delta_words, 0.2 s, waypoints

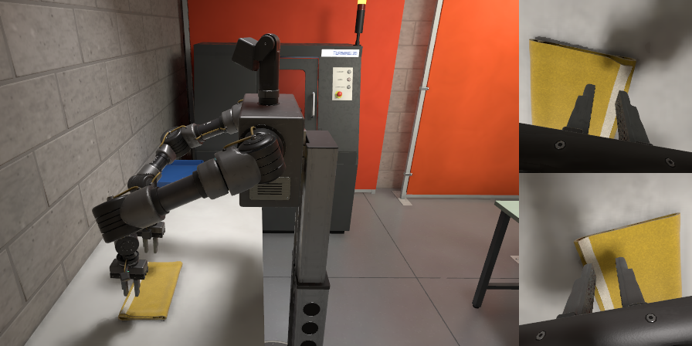R -431 836 1180, -5 100 0, 100 5 -1, 26. L -428 838 937, -5 100 0, -100 -5 0, 26. Base. Camera 934, 0 39 92, 100 -1 0

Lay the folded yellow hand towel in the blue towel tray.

R right 25 down 1 near 4 tipleft 1 L right 25 away 3 tipleft 1 B500500500
